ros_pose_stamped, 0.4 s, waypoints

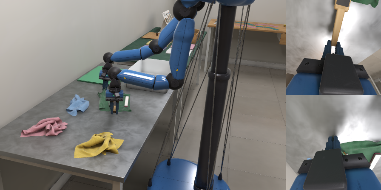R 626 -96 830, 14 0 -99, -94 -30 -13, 6. L 413 278 860, 0 1 -100, -95 -31 0, 17. Base. Camera -140 1739 1612, 24 -89 -38, -96 -27 4
right_pose: {position: {x: 0.6259, y: -0.0959, z: 0.8301}, orientation: {x: -0.806, y: 0.588, z: -0.056, w: 0.039}}
right_gripper: {position: 0.0055}
left_pose: {position: {x: 0.4127, y: 0.2784, z: 0.8604}, orientation: {x: -0.810, y: 0.586, z: 0.001, w: 0.003}}
left_gripper: {position: 0.0171}
base: {forward: 0.0000, left: 0.0000, turn_left: 0.000}

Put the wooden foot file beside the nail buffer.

right_pose: {position: {x: 0.6262, y: -0.0961, z: 0.8299}, orientation: {x: -0.805, y: 0.589, z: -0.056, w: 0.039}}
right_gripper: {position: 0.0002}
left_pose: {position: {x: 0.4256, y: 0.1535, z: 0.8522}, orientation: {x: -0.795, y: 0.606, z: 0.001, w: 0.000}}
left_gripper: {position: 0.0084}
